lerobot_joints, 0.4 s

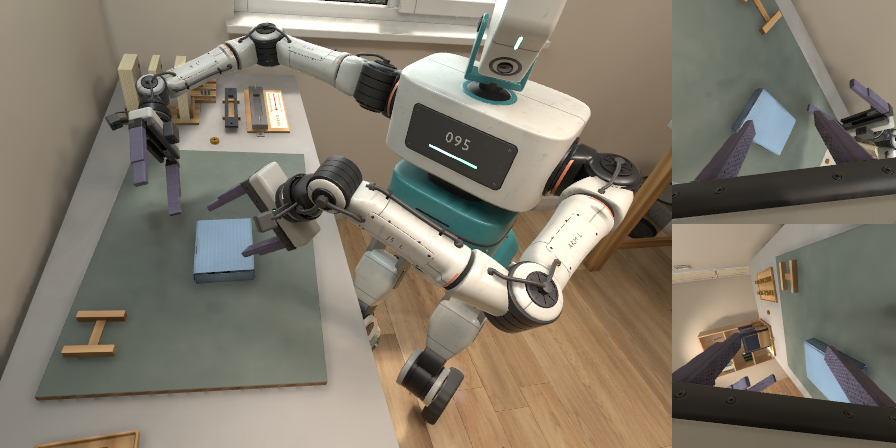R joints 108 88 -121 79 -16 62 15, 502 -424 943, 53 76 -38, -46 -12 -88, 128. L joints 80 0 -68 79 80 -65 83, 482 -227 976, 11 -70 -71, 11 -70 71, 90. Torso joints 285. Base. Camera 834 210 1504, -62 -40 -67, -62 78 11
{"right_j1.pos": 108.0, "right_j2.pos": 88.3, "right_j3.pos": -121.1, "right_j4.pos": 79.3, "right_j5.pos": -15.7, "right_j6.pos": 61.6, "right_j7.pos": 15.2, "right_grip.pos": 100, "left_j1.pos": 80.2, "left_j2.pos": -0.2, "left_j3.pos": -67.7, "left_j4.pos": 78.6, "left_j5.pos": 80.2, "left_j6.pos": -64.7, "left_j7.pos": 83.3, "left_grip.pos": 71, "t1.pos": 284.6, "forward.pos": 0.0, "left.pos": 0.0, "turn_left.pos": 0.0}

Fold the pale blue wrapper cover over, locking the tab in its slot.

{"done": true}
